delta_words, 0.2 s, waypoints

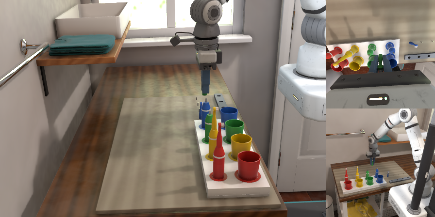R 110 377 1015, 0 100 1, -1 -1 100, 13. Base. Camera 570, -2 40 92, 100 4 0

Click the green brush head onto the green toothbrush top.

R left 2 down 16 near 44 tipleft 1 close 13 B500500501
